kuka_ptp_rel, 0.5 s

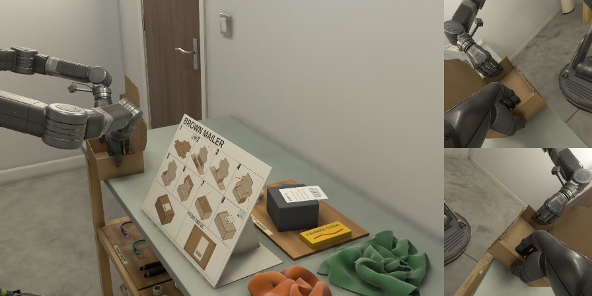R joints 75 42 -91 88 111 -54 -58, 462 -122 874, 0 1 -100, -2 100 1, 13, tips 15 32 124, 21 59 126, 4 60 125, -12 60 122, -28 62 109. L joints 74 33 -86 76 112 -65 -70, 484 99 874, 0 0 -100, 22 98 0, 17, tips 15 -29 125, 21 -63 125, 4 -59 125, -12 -60 122, -28 -60 109. Torso joints 326. Base. Camera 50 -1635 1571, 43 81 -39, 88 -47 -1

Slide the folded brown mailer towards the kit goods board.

R: PTP_REL {A1 0.00, A2 -0.03, A3 0.00, A4 -0.05, A5 0.02, A6 -0.01, A7 -0.02}
R: GRIP(6.8)
R: SET_thumb({thumb_x 0.1, thumb_y -2.2, thumb_z 0.3})
R: SET_index({index_x 0.1, index_y -0.3, index_z 0.3})
R: SET_middle({middle_x 0.0, middle_y -7.5, middle_z 0.2})
R: SET_ring({ring_x 0.0, ring_y -5.8, ring_z 0.1})
R: SET_little({little_x -0.1, little_y -5.4, little_z 0.0})
L: PTP_REL {A1 0.00, A2 -0.02, A3 0.00, A4 -0.06, A5 0.02, A6 -0.02, A7 -0.04}
L: GRIP(8.0)
L: SET_thumb({thumb_x 0.9, thumb_y -10.2, thumb_z -2.8})
L: SET_index({index_x 0.0, index_y 4.1, index_z -1.5})
L: SET_middle({middle_x 0.4, middle_y 2.8, middle_z -0.8})
L: SET_ring({ring_x 0.0, ring_y 4.4, ring_z 0.1})
L: SET_little({little_x 0.0, little_y 1.9, little_z -0.2})
